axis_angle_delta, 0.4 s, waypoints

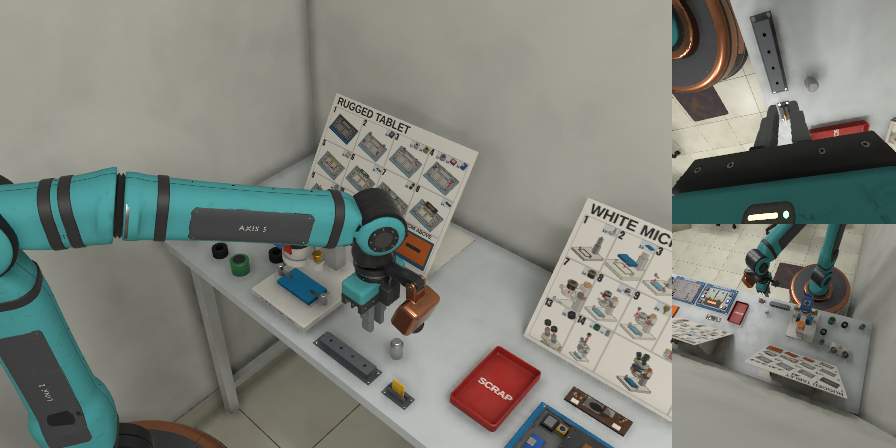R 524 -214 139, 0 1 -100, 99 10 0, 16. Base. Camera 28 -745 934, 49 61 -62, 77 -64 -3

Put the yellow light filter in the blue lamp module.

position: -0.5 -6.7 -6.4; rotation: -1.00 0.00 0.02 0.5
base: 0.0 0.0 0.0
